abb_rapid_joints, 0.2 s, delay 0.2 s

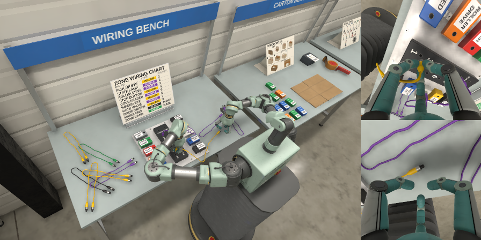R joints 70 37 -75 126 -146 126 -5, 390 -144 63, 0 0 -100, -70 -72 0, 30, tips 0 -23 133, 19 12 133, -20 12 133. L joints 77 55 -74 123 -136 121 84, 412 257 105, 0 0 -100, 52 86 0, 9, tips 0 12 147, 10 -6 147, -11 -7 146. Torso joints 377. Base. Camera -163 764 1332, 48 -42 -77, -58 -81 9
T_ROB_R: MoveAbsJ [70.0,37.3,-74.9,125.7,-146.5,126.4,-5.4], vmax, fine, tool0;
T_ROB_R: g_MoveTo 30.1;
T_ROB_R: Set_thumb [0.0,-23.3,132.8];
T_ROB_R: Set_index [19.5,11.6,132.5];
T_ROB_R: Set_middle [-20.1,11.6,132.8];
T_ROB_L: MoveAbsJ [76.9,54.7,-74.4,122.7,-135.6,121.3,83.9], vmax, fine, tool0;
T_ROB_L: g_MoveTo 8.6;
T_ROB_L: Set_thumb [0.0,11.8,146.8];
T_ROB_L: Set_index [10.4,-6.2,147.3];
T_ROB_L: Set_middle [-11.0,-7.0,146.2];
Set_torso [376.8];
Set_base [0.0,0.0,0.0];

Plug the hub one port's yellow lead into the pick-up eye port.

T_ROB_R: MoveAbsJ [67.7,37.3,-75.8,120.4,-147.8,122.7,-7.3], vmax, fine, tool0;
T_ROB_R: g_MoveTo 29.7;
T_ROB_R: Set_thumb [0.0,-23.2,132.8];
T_ROB_R: Set_index [19.7,11.3,132.7];
T_ROB_R: Set_middle [-20.0,11.6,132.9];
T_ROB_L: MoveAbsJ [76.1,54.1,-75.3,121.6,-136.2,120.9,83.7], vmax, fine, tool0;
T_ROB_L: g_MoveTo 0.0;
T_ROB_L: Set_thumb [0.0,-1.1,140.5];
T_ROB_L: Set_index [-6.7,4.2,136.9];
T_ROB_L: Set_middle [3.4,1.5,137.7];
Set_base [0.0,-0.2,0.0];
